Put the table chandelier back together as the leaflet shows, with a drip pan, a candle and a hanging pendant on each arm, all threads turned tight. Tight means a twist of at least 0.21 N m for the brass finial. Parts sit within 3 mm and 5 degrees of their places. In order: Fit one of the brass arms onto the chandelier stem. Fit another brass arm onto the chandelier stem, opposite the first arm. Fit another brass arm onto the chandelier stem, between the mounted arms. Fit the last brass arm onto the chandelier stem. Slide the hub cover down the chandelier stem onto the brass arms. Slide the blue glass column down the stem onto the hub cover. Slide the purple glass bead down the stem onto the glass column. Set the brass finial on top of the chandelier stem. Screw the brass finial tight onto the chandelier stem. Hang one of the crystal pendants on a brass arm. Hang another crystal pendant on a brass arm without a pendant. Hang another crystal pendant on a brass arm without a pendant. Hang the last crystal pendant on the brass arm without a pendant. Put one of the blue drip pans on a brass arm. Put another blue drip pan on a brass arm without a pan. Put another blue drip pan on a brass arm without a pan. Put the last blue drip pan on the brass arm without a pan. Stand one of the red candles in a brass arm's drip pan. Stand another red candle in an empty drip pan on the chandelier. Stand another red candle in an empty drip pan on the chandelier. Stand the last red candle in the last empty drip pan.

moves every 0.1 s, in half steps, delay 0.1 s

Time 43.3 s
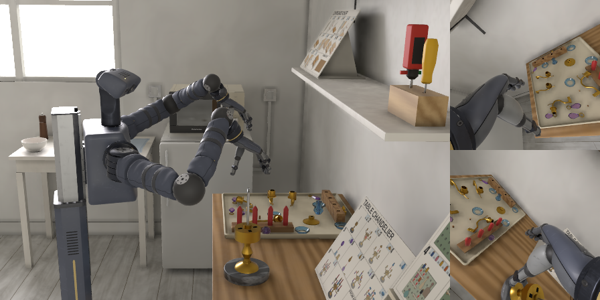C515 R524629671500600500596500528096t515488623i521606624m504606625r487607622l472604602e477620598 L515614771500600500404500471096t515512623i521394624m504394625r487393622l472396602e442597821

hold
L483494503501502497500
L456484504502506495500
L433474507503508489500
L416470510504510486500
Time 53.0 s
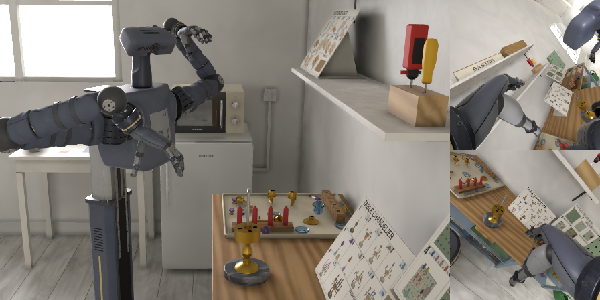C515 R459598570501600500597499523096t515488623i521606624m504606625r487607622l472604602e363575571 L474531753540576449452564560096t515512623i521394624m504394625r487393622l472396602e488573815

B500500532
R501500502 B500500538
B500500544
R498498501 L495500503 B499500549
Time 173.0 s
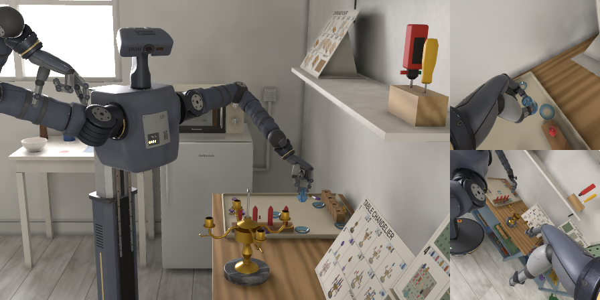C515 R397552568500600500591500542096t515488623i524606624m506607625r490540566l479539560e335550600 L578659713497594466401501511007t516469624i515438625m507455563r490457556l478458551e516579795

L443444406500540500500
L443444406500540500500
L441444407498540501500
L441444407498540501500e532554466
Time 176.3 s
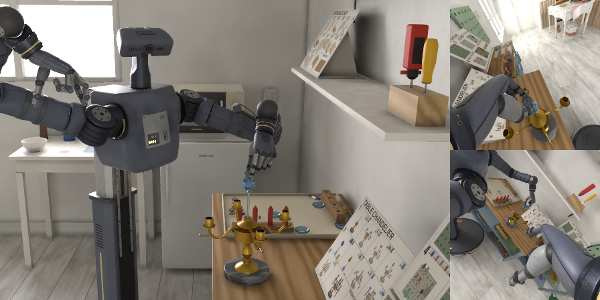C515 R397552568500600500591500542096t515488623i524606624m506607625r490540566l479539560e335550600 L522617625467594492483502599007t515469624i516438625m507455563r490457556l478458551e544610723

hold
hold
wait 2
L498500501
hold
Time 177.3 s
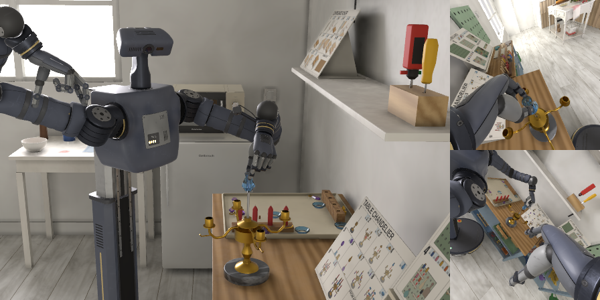C515 R397552568500600500591500542096t515488623i524606624m506607625r490540566l479539560e335550600 L522617625467594492483502599007t515469624i516438625m507455563r490457556l478458551e544610723

L501556502
L501582502t500484495i502515494
L503578501t502484495i502517494e487530521
L501568502t502485495i502516494e488524520
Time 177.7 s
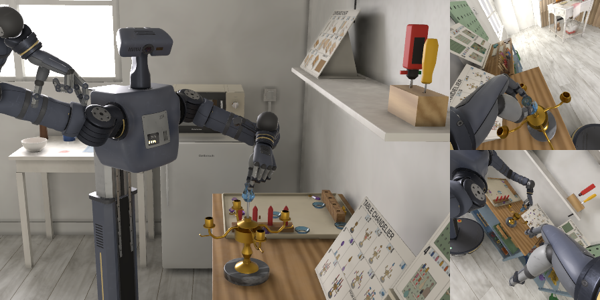C515 R397552568500600500591500542096t515488623i524606624m506607625r490540566l479539560e335550600 L522629625467594493483502599007t515469624i516439625m507455563r490457556l478458551e542616726

L499548503
L499532503t501488497i502512496
L501516502t501496499i501504499
Lt500501500i500499500
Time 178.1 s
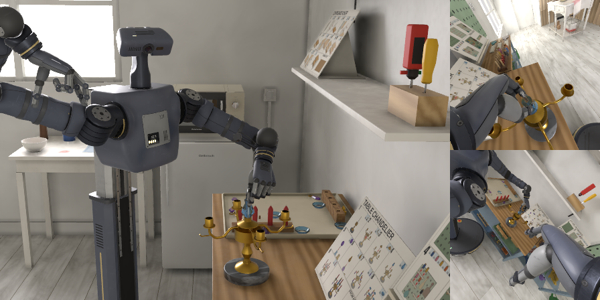C515 R397552568500600500591500542096t515488623i524606624m506607625r490540566l479539560e335550600 L522640625467594493483502599006t515469624i515438625m507455563r490457556l478458551e540620729

Lt500502500i500498500
Lt500503500i500497500
Lt500504500i500497500
hold
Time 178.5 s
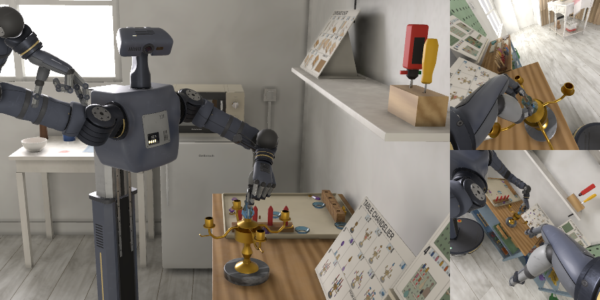C515 R397552568500600500591500542096t515488623i524606624m506607625r490540566l479539560e335550600 L522641625467594493483502599010t516471624i515436625m507455563r490457556l478458551e540620729

hold
Li500499500m500501505r500502504l501502503
Li500499500m500502507r500501503l500501503
Lm499501509r500502507l500501504
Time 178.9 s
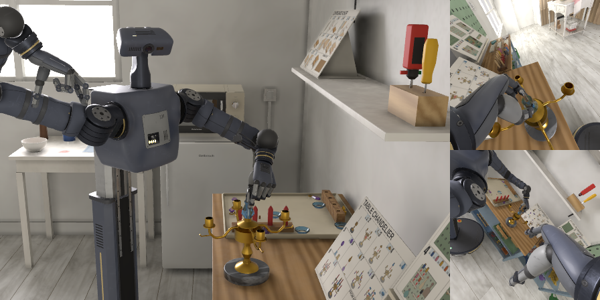C515 R397552568500600500591500542096t515488623i524606624m506607625r490540566l479539560e335550600 L522641625467594493483502599014t516474624i515433625m507456564r490458556l478458551e540620729

Lm499500506r500501504l500501502
Lt499501500m499499504l501502504
L498496501i499500500r500500502
L500480500m500500502r500500502l501501503
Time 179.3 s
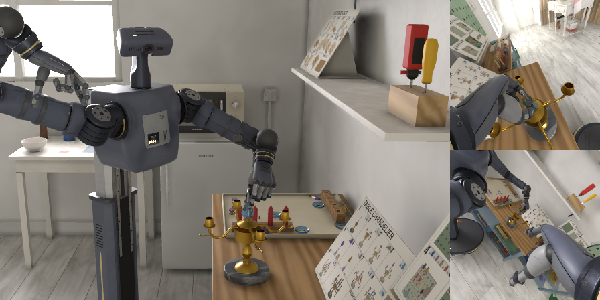C515 R397552568500600500591500542096t515488623i524606624m506607625r490540566l479539560e335550600 L522641625467594493483502599014t515474624i516432625m506457573r490460562l478460556e540620729

L504464503500502500500t500502500i500498500r500500502
L515466515500510500500r500500502l500500502
L530482529501520497500t500504500i500496500r500500502
L547514547500534496500
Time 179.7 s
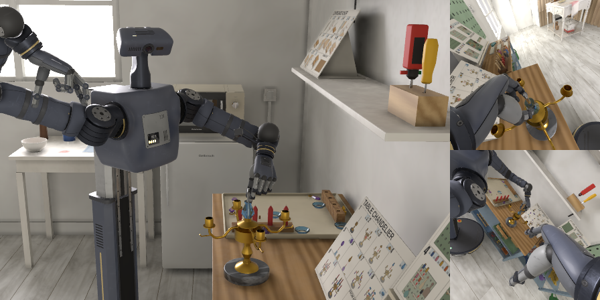C515 R397552568500600500591500542096t515488623i524606624m506607625r490540566l479539560e335550600 L524634628467594495489502599017t515476624i515430625m506457574r490460565l479461559e542617730

L562544562500544496500t500504500i499496500
L567562571502548495500t500503500i500497500
L564566574500552496500t500504500i500497500
L556566581500554496500i500497500
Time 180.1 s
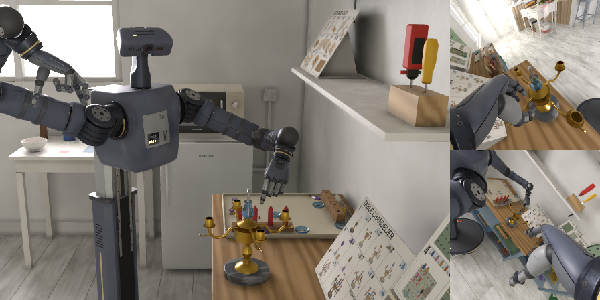C515 R397551568500600500591500542096t515488623i524606624m506607625r490540566l479539560e335550600 L536643640470595504517501599023t515480624i515426626m506457574r490460566l479461560e541617736

L548568586499556494500t501504500i500497500
L534570591498556492500i500497500
L523568595499556494500
L507568599497556495500t500501500
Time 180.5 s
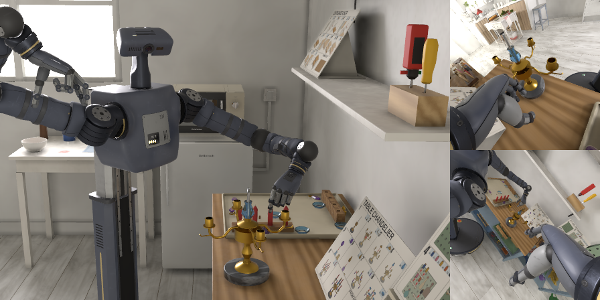C515 R397552568500600500591500542096t515488623i524606624m506607625r490540566l479539560e335550600 L547660662479597515560501580029t515484624i515422626m506457574r490460566l479461560e539619742

L494566601497554495500
L483566601497554495500
L479564598495552496500
L481562589496546497500
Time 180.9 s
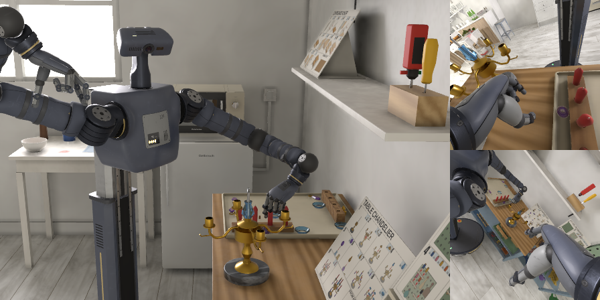C515 R397552568500600500591500542096t515488623i524606624m506607625r490540566l479539560e335550600 L546673681488598519585500553030t515485624i515422626m506457574r490460566l479461560e536621750

L482558574499538498500e489498534
L489548545499524498500
L496538518500510500500
L500522504
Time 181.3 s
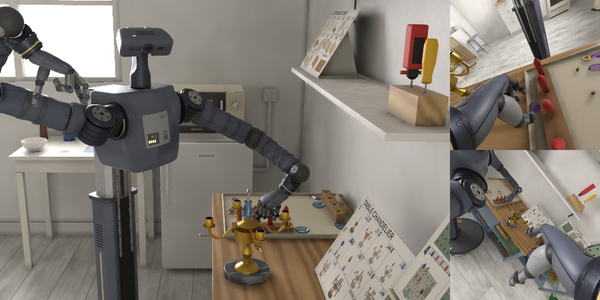C515 R397551568500600500591500542096t515488623i524606624m506607625r490540566l479539560e335550600 L543685697495598519596500528030t515485624i515422626m506457574r490460566l479461560e533621758

hold
hold
hold
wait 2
L501500497
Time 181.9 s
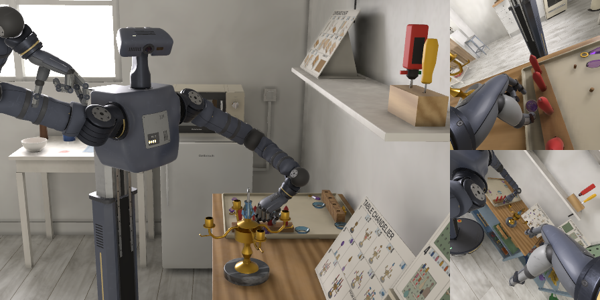C515 R397552568500600500591500542096t515488623i524606624m506607625r490540566l479539560e335550600 L543688698495598519596500527030t515485624i515422626m506457574r490460566l479461560e533622757

hold
hold
hold
L501510502499502498500
